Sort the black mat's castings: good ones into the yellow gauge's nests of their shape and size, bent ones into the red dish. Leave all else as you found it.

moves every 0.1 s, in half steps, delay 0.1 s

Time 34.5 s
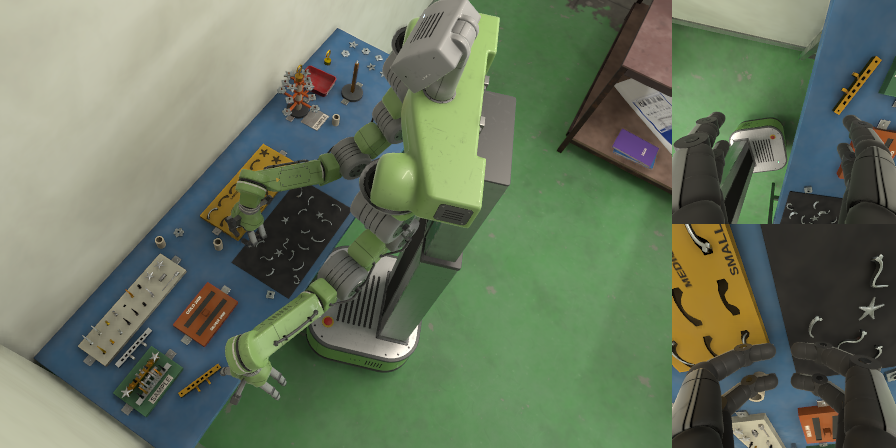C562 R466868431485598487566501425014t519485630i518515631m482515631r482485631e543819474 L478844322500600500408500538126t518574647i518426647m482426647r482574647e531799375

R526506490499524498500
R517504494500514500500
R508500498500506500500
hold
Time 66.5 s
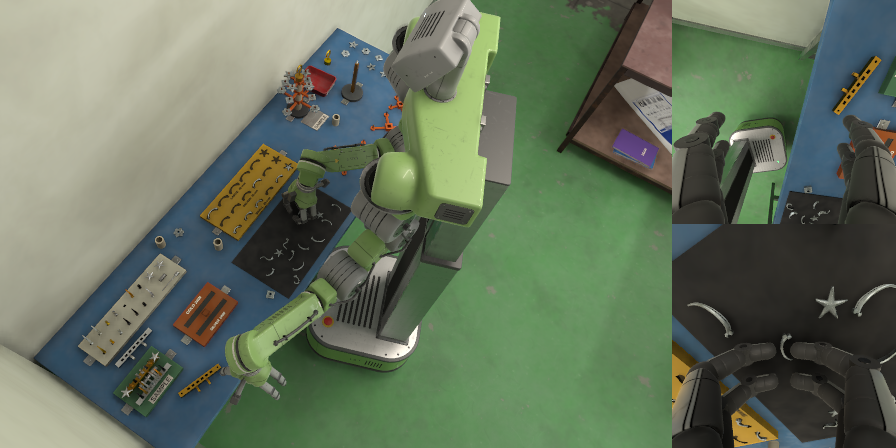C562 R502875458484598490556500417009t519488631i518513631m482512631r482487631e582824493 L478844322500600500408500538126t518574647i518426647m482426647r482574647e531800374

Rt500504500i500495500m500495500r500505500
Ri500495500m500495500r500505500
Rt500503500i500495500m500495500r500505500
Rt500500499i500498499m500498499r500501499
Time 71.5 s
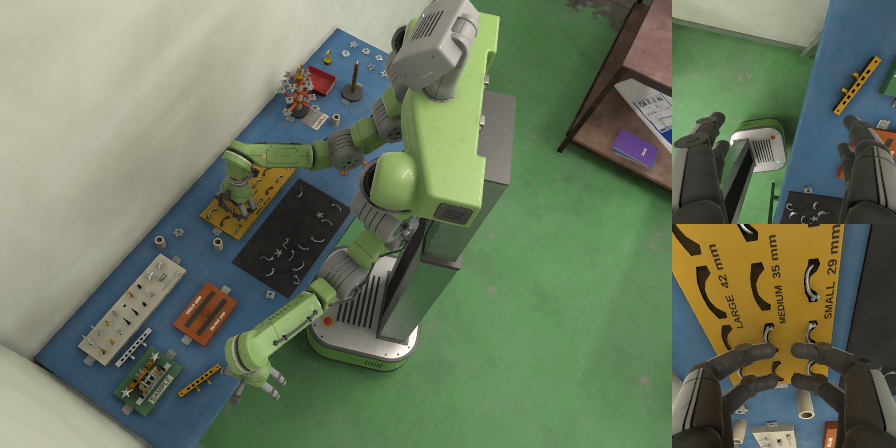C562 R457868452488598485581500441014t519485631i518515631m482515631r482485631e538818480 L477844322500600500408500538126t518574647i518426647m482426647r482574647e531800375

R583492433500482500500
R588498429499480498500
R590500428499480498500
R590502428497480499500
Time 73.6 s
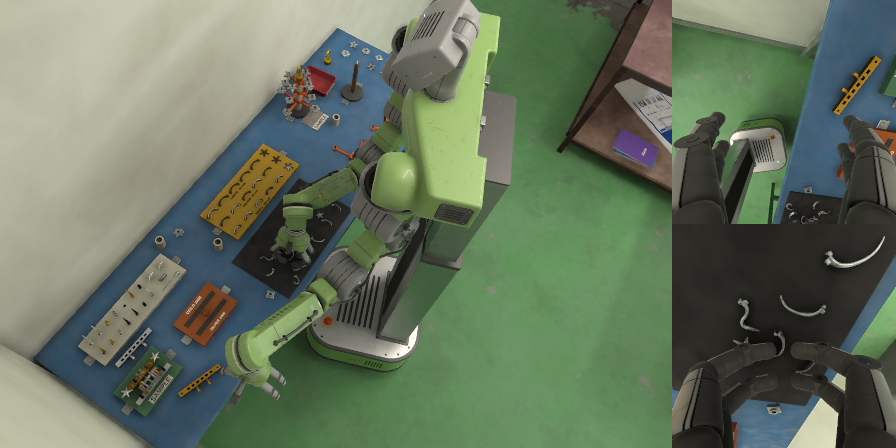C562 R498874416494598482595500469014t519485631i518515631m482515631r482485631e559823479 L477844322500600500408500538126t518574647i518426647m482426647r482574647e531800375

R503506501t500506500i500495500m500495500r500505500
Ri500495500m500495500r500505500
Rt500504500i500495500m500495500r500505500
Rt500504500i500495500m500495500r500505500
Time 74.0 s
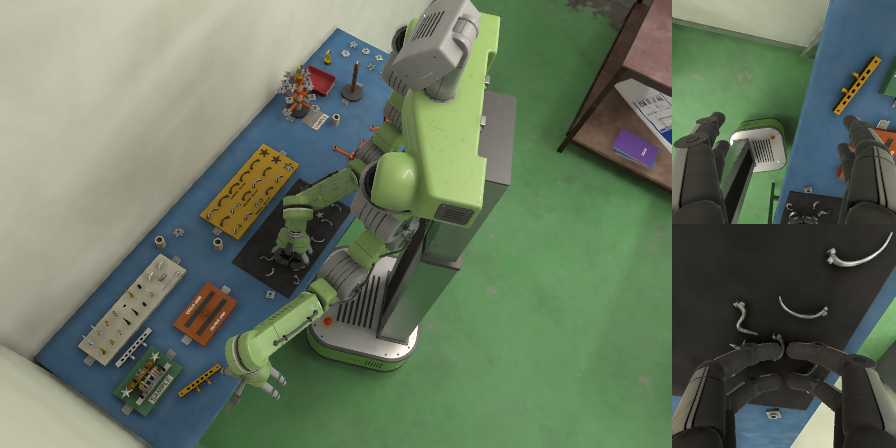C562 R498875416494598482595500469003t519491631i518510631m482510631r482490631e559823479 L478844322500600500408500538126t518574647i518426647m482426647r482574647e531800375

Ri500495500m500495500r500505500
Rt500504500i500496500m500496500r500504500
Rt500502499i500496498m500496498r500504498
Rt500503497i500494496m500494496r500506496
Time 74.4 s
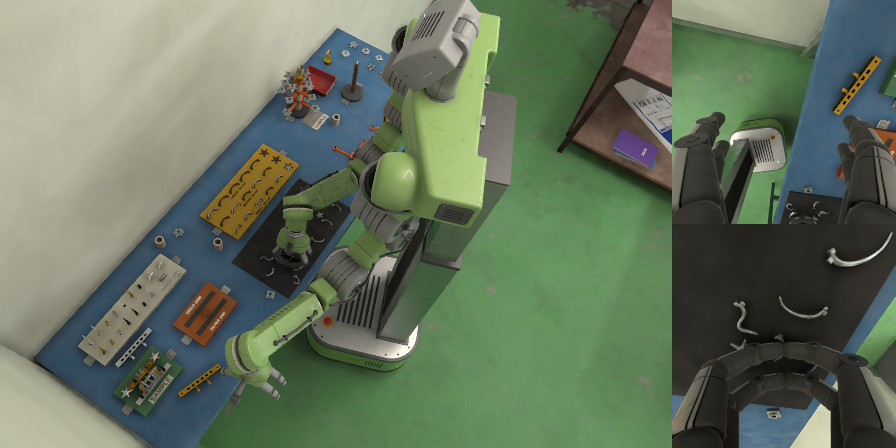C562 R498875416494598482595500469000t519494632i518507632m482506632r482493631e559823479 L478844322500600500408500538126t518574647i518426647m482426647r482574647e531800375

R501494502t500505496i500491495m500492495r500508495
R502484504i500491495m500491495r500509495
R498474510500510500500t500506496i500490494m500491495
R493468519500522500500t500507496m500490495r500510495
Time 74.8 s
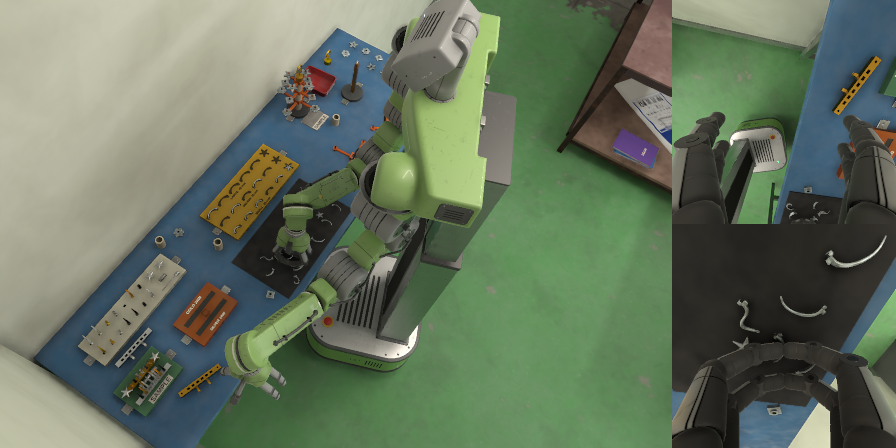C562 R498872417494598482594500467000t519493631i518506631m482506631r482494631e559823479 L477844322500600500408500538126t518574647i518426647m482426647r482574647e531800375

R484466536500542500500t500507495i500489493m500489494r500511494
R476470556500562500500
R470480572500580500500t500508494i500487491m500488492r500512492
R467490583500590500500
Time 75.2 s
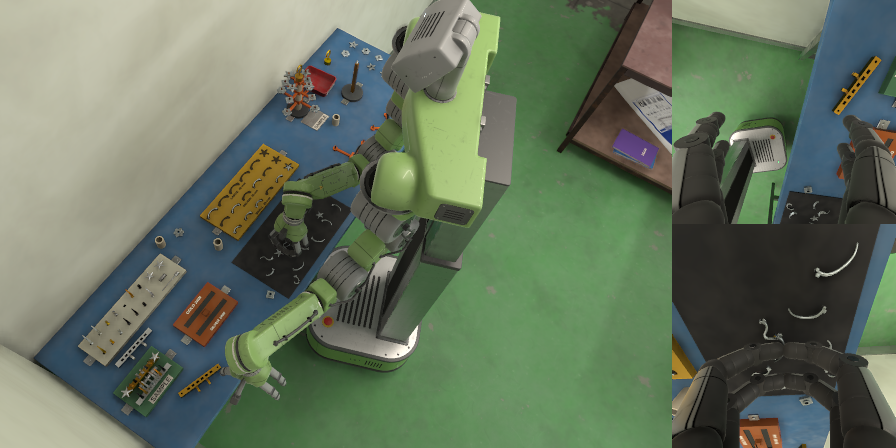C562 R493866427487598485574500432000t519493631i518506631m482506631r482494631e561823482 L478844322500600500408500538126t518574647i518426647m482426647r482574647e531800375

R467498589502594499500
R467498589502596499500
R472500589503596501500
R473500591501596502500
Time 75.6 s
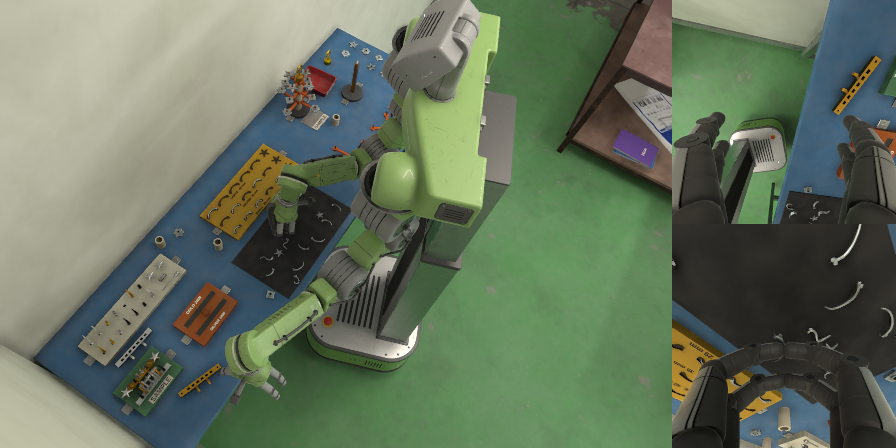C562 R486866446481598497515500401000t519493631i518506631m482506631r482494631e563824484 L477844322500600500408500538126t518574647i518426647m482426647r482574647e531800374

R476500594501596502500
R478498593502596499500
R482500591502598499500
R483500588500596500500
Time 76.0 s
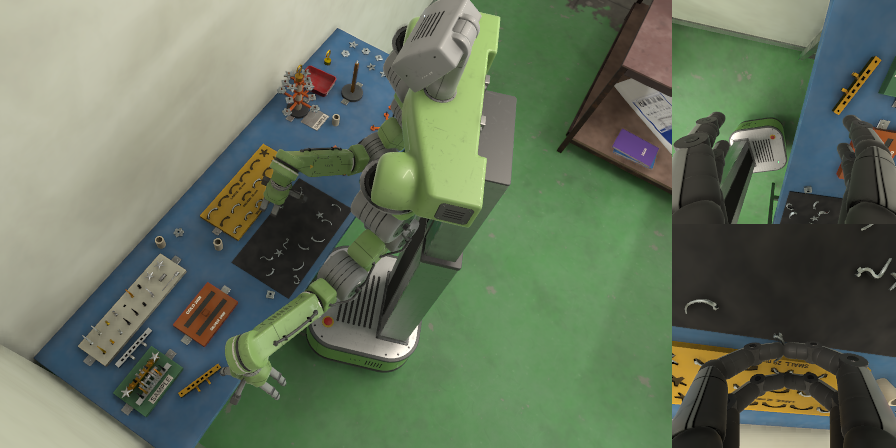C562 R481866465484598509449500414000t519493631i518506631m482506631r482494631e561824485 L478844322500600500408500538126t518574647i518426647m482426647r482574647e531800374

R486500587500596500500
R486498587502596499500
R487500584502596499500
R488504581503594501500
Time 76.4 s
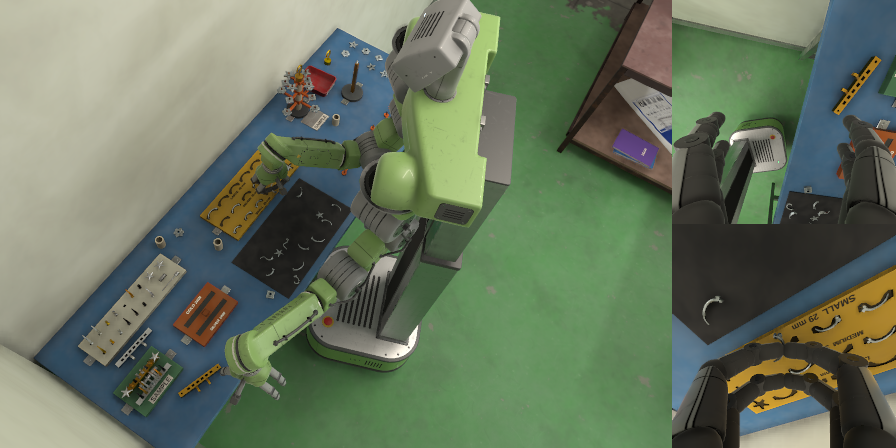C562 R478866483494598517406500466000t519493631i518506631m482506631r482494631e556824486 L478844322500600500408500538126t518574647i518426647m482426647r482574647e531800374

R492508575502590499500
R492510566500582500500
R493512554500568500500
R496512542501554502500
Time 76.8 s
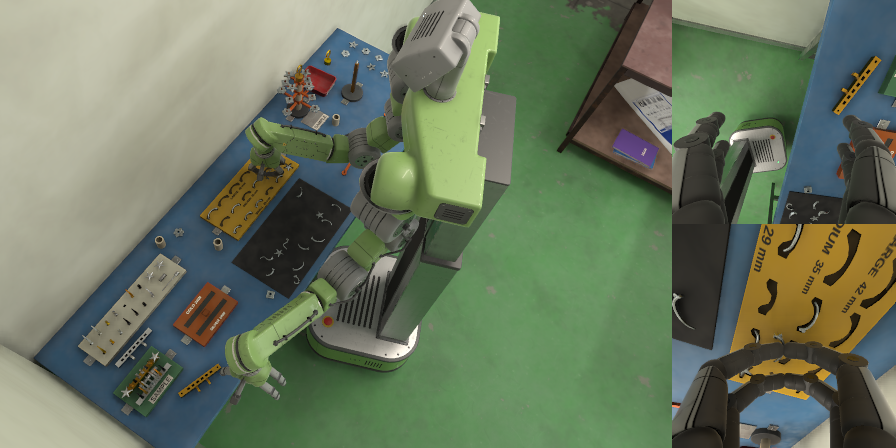C562 R476869496505598518403500524000t519493631i518506631m482506631r482494631e549823488 L477844322500600500408500538126t518574647i518426647m482426647r482574647e531800374

R498508528501536502500
R499504516501520502500
R502502508502508499500
hold
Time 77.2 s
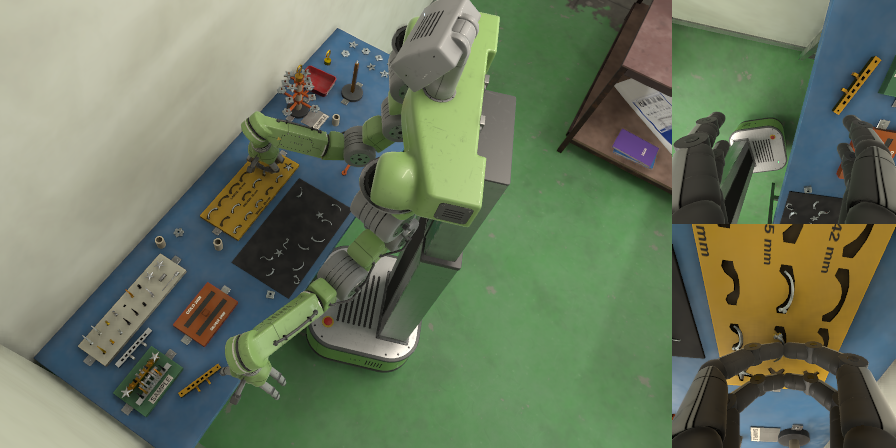C562 R476870500508598517409500541000t519493631i518506631m482506631r482494631e547823489 L478844322500600500408500538126t518574647i518426647m482426647r482574647e531800374

R500498500500500500500
hold
R503500501
R503504501i500486491m500487492r500513492
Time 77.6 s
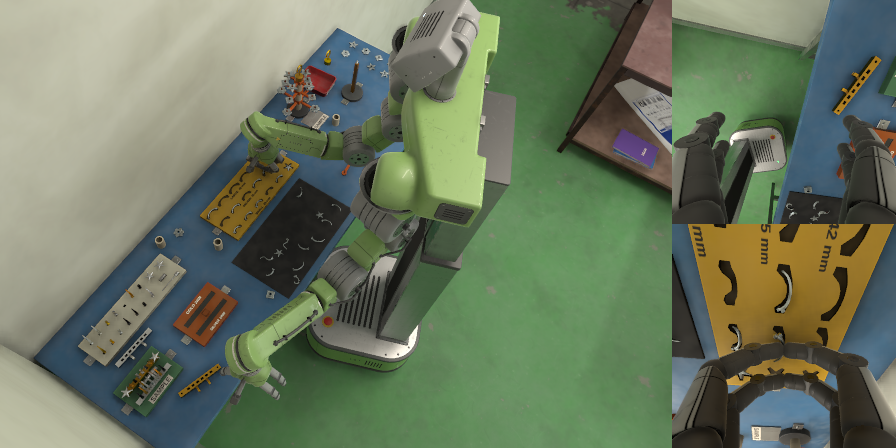C562 R476870500508598517409500541000t519493631i518506631m482506631r482494631e547823489 L477844322500600500408500538126t518574647i518426647m482426647r482574647e531800374

R502510499
R502512499
R503512501
R501508502
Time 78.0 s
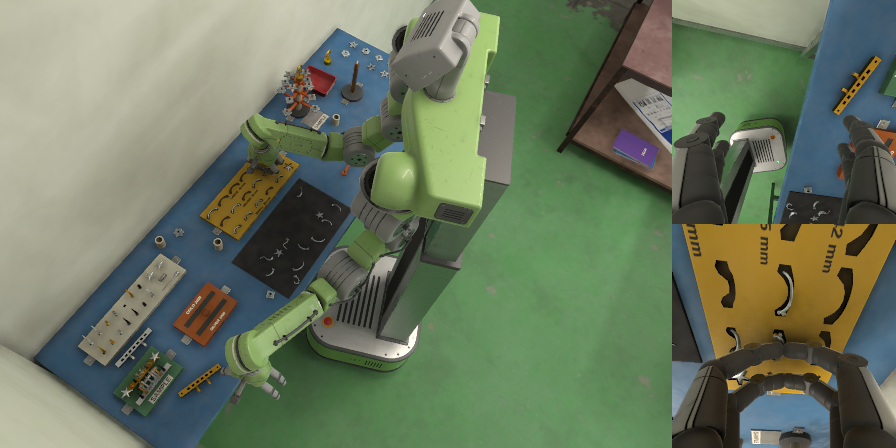C562 R476872500508598518409500541000t519493631i518506631m482506631r482494631e547824489 L478844322500600500408500538126t518574647i518426647m482426647r482574647e531800374

R503506501t500507496i500489493m500490494r500510494
Rt500502499i500496498m500496498r500504498
Rt500499500i500501500m500501500r500499500
Rt500498500
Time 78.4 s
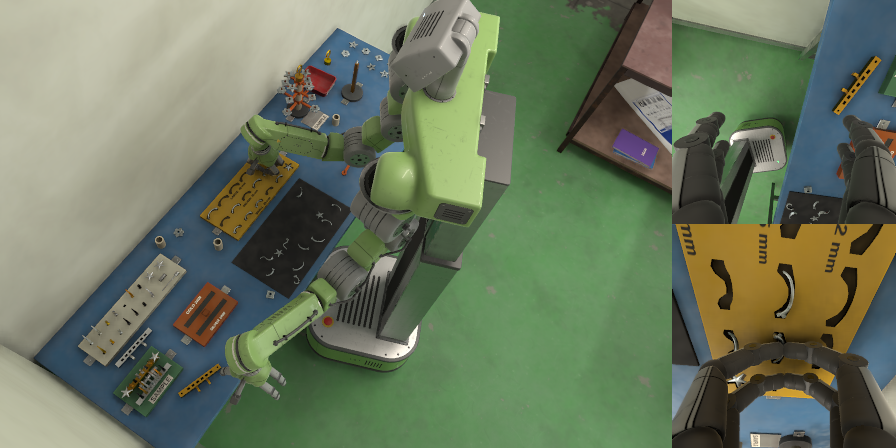C562 R476873500508598518409500541000t519493631i518506631m482506631r482494631e547824489 L478844322500600500408500538126t518574647i518426647m482426647r482574647e531800374

Rt500497500i500503500m500502500r500498500
Rt500494500i500507500m500506500r500494500
Rt500494499i500508499m500508499r500492499
hold
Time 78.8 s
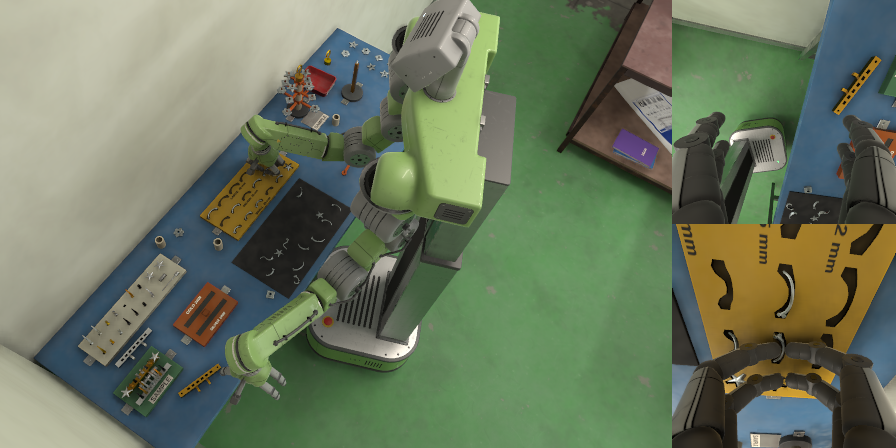C562 R476873500508598517409500541009t519487631i518512631m482511631r482488631e547824489 L478844322500600500408500538126t518574647i518426647m482426647r482574647e531800374

Ri500503500r500497500
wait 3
R501500502
Rt500503500i500497500m500497500r500503500
Rt500506500i500495500m500495500r500505500
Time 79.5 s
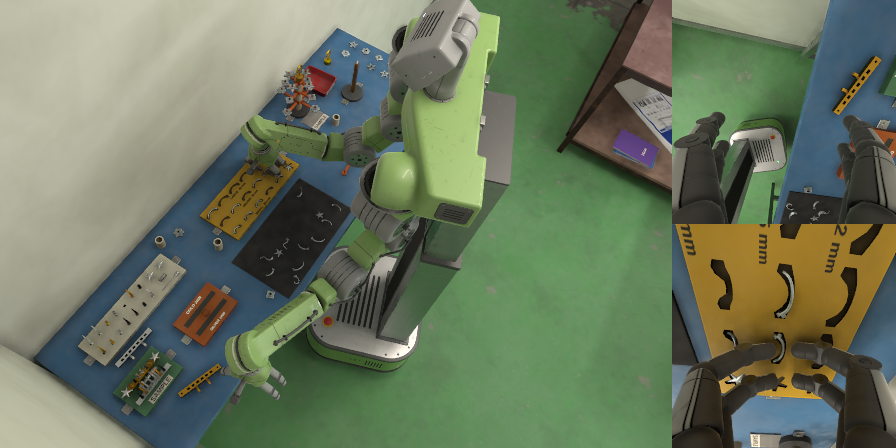C562 R476873500508598517409500541012t519486630i518515631m482515630r482486631e547824489 L478844322500600500408500538126t518574647i518426647m482426647r482574647e531800374

Ri500495500r500505500
Rt499504500i500495500m500495500r500505500
Rt499503500i500495499m500495500r500505499
Rt500503500i500495499m500495500r500505499
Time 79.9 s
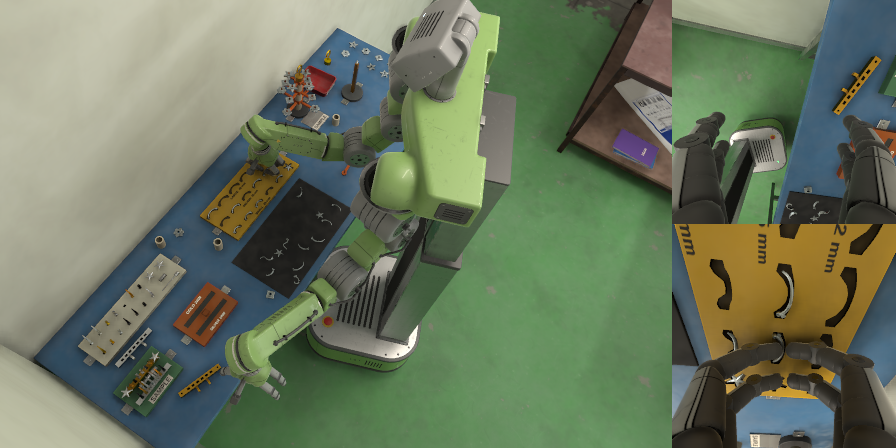C562 R476873500508598517409500541001t518492630i518509631m482509630r482491631e547824489 L478844322500600500408500538126t518574647i518426647m482426647r482574647e531800374

Rt500503500i500496500m500495500r500504500
Rt500500499i500498499m500498499r500502499
Rt500503498i500494497m500495497r500506497
Rt500505496i500491494m500491494r500509494
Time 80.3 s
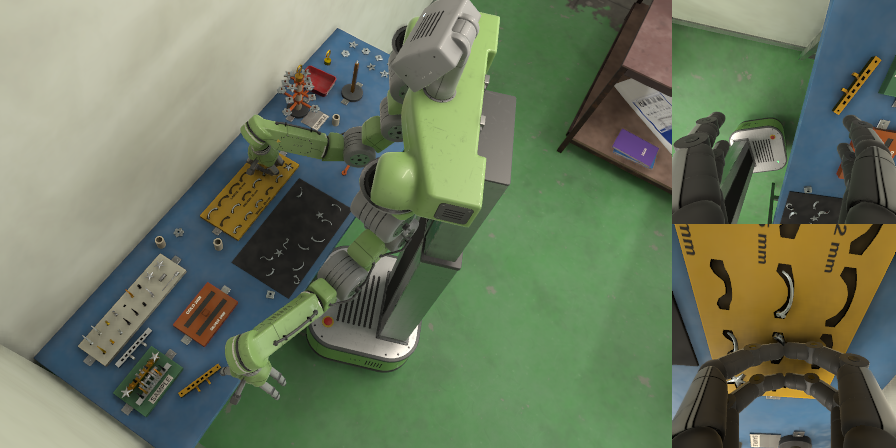C562 R476873500508598517409500541000t518493630i518506631m482507631r482494631e547824489 L478844322500600500408500538126t518574647i518426647m482426647r482574647e531800374

Rt500506497i500491495r500509495
Rt500504497i500493496m500494496r500506496
Rt500501499i500498499m500498499r500502499
Rt500499500i500501500m500501500r500499500
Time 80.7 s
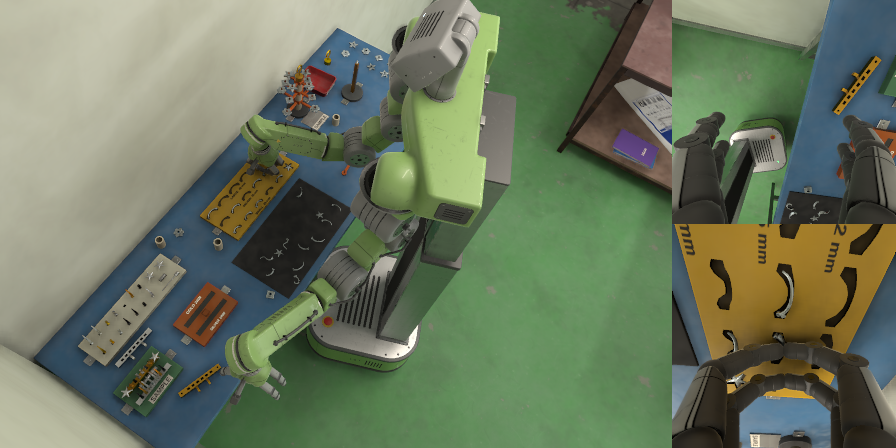C562 R476873500508598517409500541000t518493630i518506631m482506630r482494630e547824489 L478844322500600500408500538126t518574647i518426647m482426647r482574647e531800374

Rt500497500i500503500m500503500r500496500
Rt500492501i500508500m500508500r500491500
Rt500493500
hold
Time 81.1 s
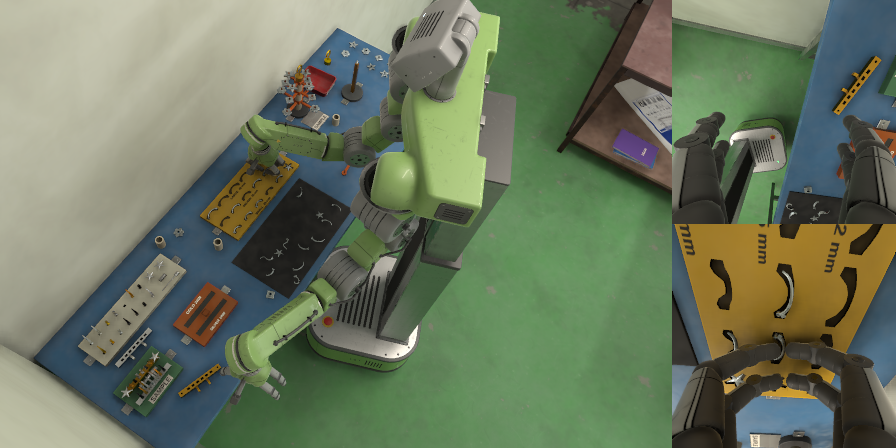C562 R476873500508598517409500541008t518488631i518511631m482511630r482489630e547824489 L478844322500600500408500538126t518574647i518426647m482426647r482574647e531800374

hold
Ri500501500
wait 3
R501494502
R503488501500498500500
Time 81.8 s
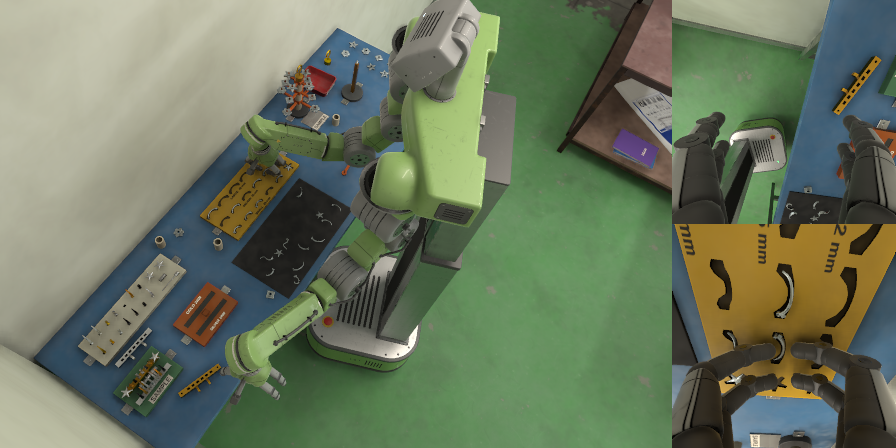C562 R476873500508598517409500541014t518485630i518515631m482515631r482485631e547824489 L478844322500600500408500538126t518574647i518426647m482426647r482574647e531800374

R511480495500490500500
R522474485500480500500
R536474469500460500500
R553478452500442500500
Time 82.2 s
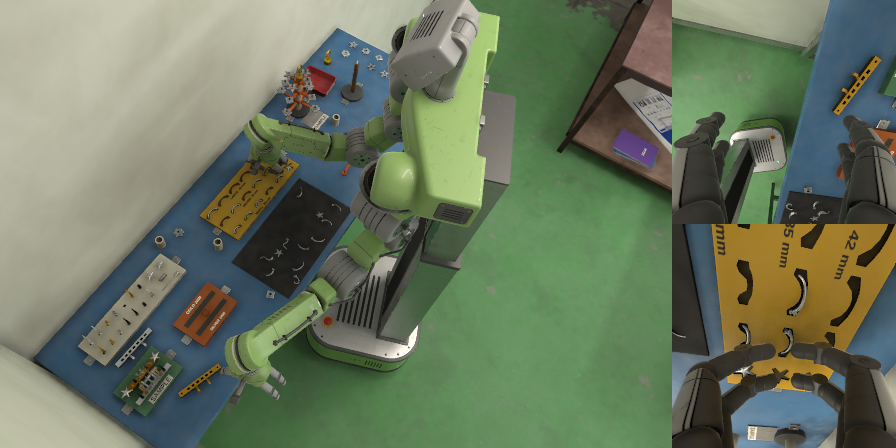C562 R479869497505598518404500527014t518485630i518515631m482515631r482485631e551824488 L477844322500600500408500538126t518574647i518426647m482426647r482574647e531800374

R568486438500424500500
R577494430500414500500
R581498423500410500500
R581502419499410498500
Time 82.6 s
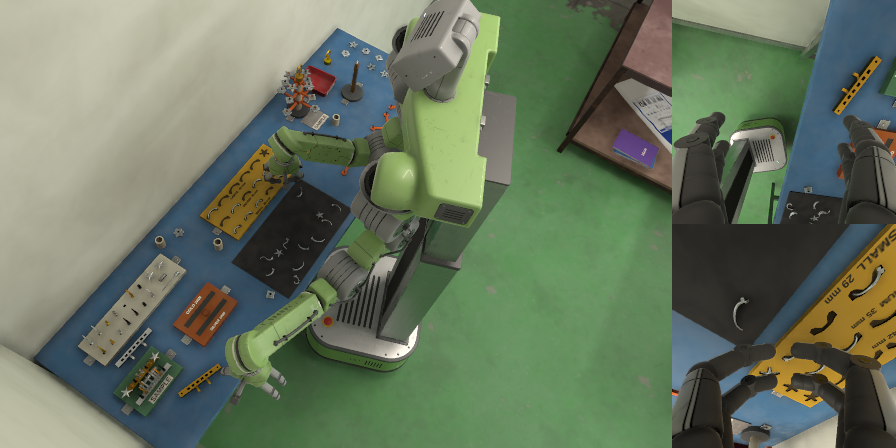C562 R494866483493598519405499470014t518485630i518515631m482515631r482485631e570825488 L478844322500600500408500538126t518574647i518426647m482426647r482574647e531800374

R583502418499408498500
R583504418499410498500
R581506419499414498500
R574508424497420499500
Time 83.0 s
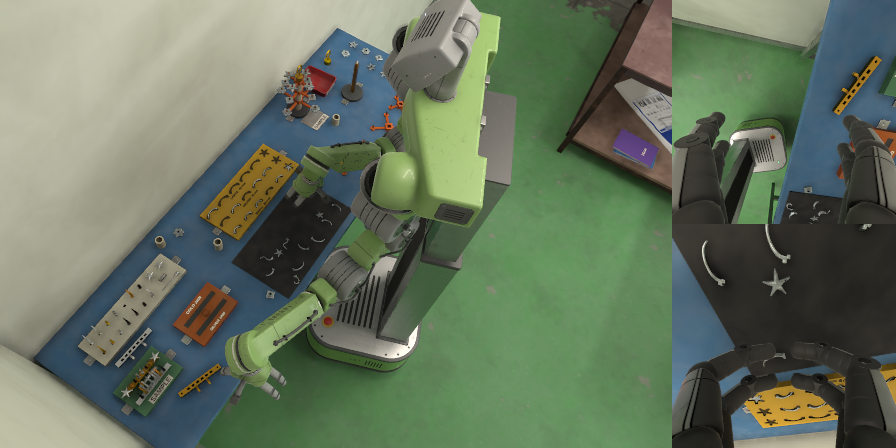C562 R508867468485598513436500424014t518485630i518515631m482515631r482485631e581824494 L478844322500600500408500538126t518574647i518426647m482426647r482574647e531800374

R564510438497434499500
R550510452497450499500
R533506466499466498500
R520504482499480498500
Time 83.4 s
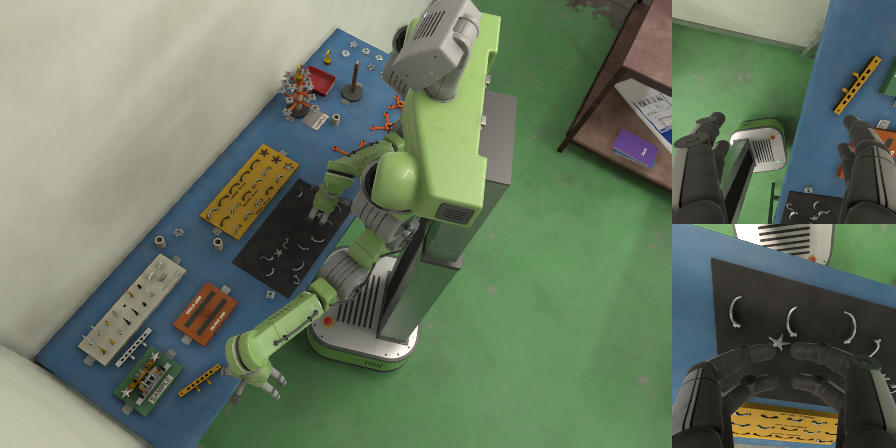C562 R520869455481598505476501403014t518485630i518515631m482515631r482485631e586823504 L478844322500600500408500538126t518574647i518426647m482426647r482574647e531800374

R510502493
hold
R502500499
hold
R501502502
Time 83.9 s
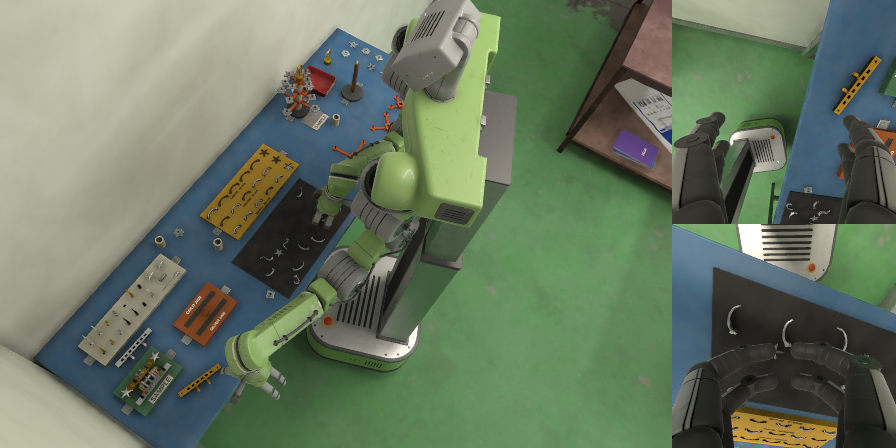C562 R521869453481598504480500402014t518485630i518515631m482515631r482485631e586823504 L478844322500600500408500538126t518574647i518426647m482426647r482574647e531800374

R501510502
R500518500
R500522500
R500522500
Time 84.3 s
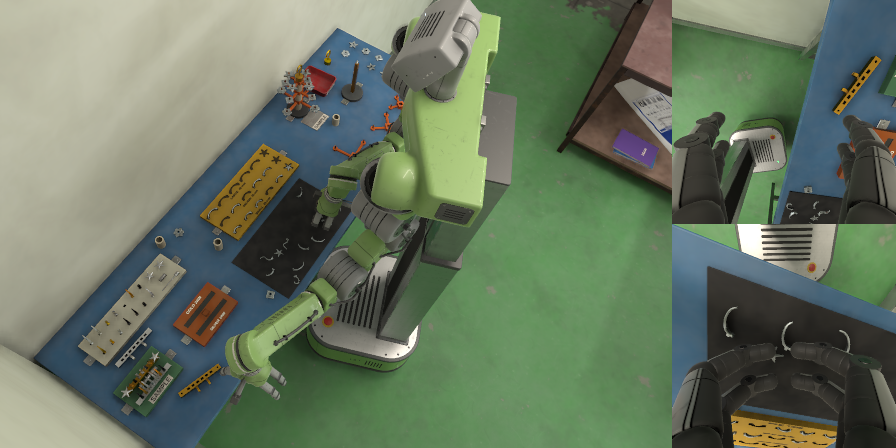C562 R521872453481598504480500402014t518485630i518515631m482515631r482485631e586823505 L478844322500600500408500538126t518574647i518426647m482426647r482574647e531800374

R501518502
R502512499t500503500i500497500m500497500r500503500
Rt500505500i500495500m500495500r500505500
Rt500505500i500495500m500495500r500505500
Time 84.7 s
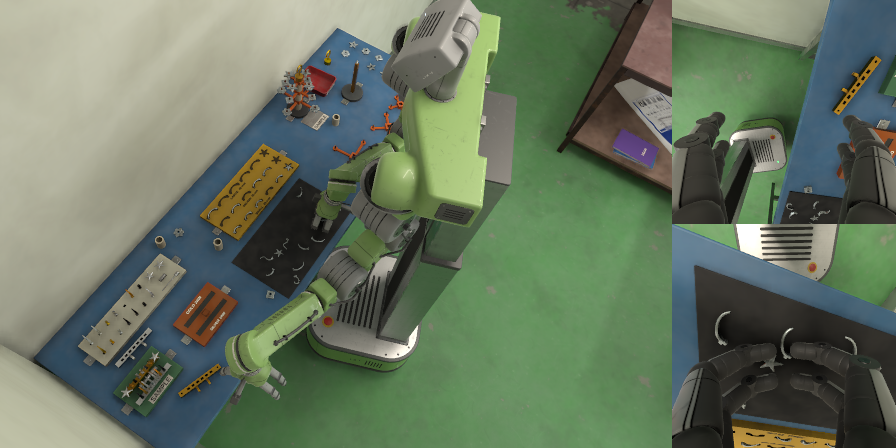C562 R521875453481598504480500402009t518487630i518512631m482513631r482487631e586824505 L478844322500600500408500538126t518574647i518426647m482426647r482574647e531800374

R501500502t500504500i500495500m500495500r500505500
Rt500503500i500495500m500495500r500505500
Rt500503500i500495500m500495500r500505500
Rt500504500m500496500r500504500
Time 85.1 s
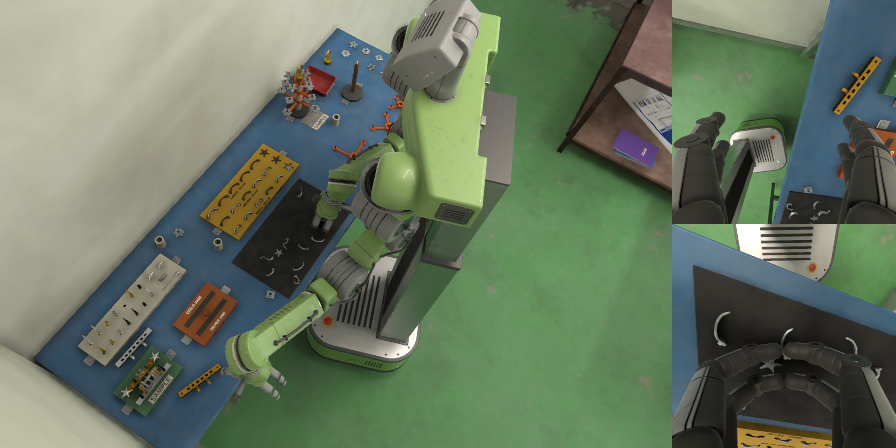C562 R521875453481598504480500402000t518492631i518507631m482507631r482493631e586824505 L478844322500600500408500538126t518574647i518426647m482426647r482574647e531800374

Rt500502500i500499500m500499500r500501500
R501498502t500502498i500495497m500495497r500505497
R501492502i500494496m500494496r500506496
R499486503t500503498i500492496m500493496r500507496
